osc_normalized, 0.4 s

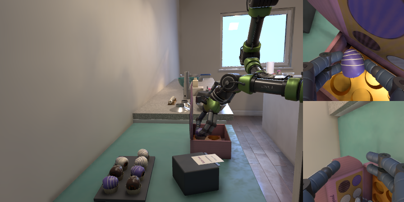R 308 -196 196, 78 -25 -57, -58 4 -81, 44, tips 0 -31 146, 12 29 147, -12 30 147. L 418 29 92, 44 26 -86, 35 -93 -11, 32, tips 0 24 145, 12 -25 146, -12 -25 146. Base. Camera 567 939 394, 6 -98 -18, -100 -5 -4

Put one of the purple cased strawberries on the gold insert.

[0.000, 0.000, 0.000, 0.000, 0.000, 0.000, 0.30, 0.000, 0.000, 0.000, 0.000, 0.000, 0.000, 0.000, 0.000, 0.000, 0.000, -0.004, -0.144, 0.000, 0.000, 0.000, 0.72, 0.000, 0.000, 0.000, 0.000, 0.000, 0.000, 0.000, 0.000, 0.000, 0.000, 0.000, 0.000]
